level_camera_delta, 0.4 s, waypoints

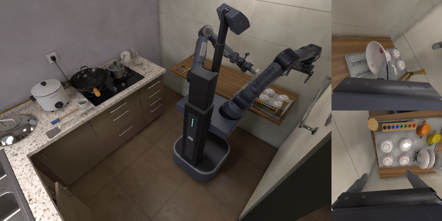R 907 765 1038, 12 98 13, -71 -1 70, 110. L 716 859 1248, 82 53 -22, 14 -56 -82, 2. Base. Camera 1782, -2 72 70, 100 3 0

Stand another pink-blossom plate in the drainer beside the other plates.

R500500500500501500500 L500545500498500502498 B500500500
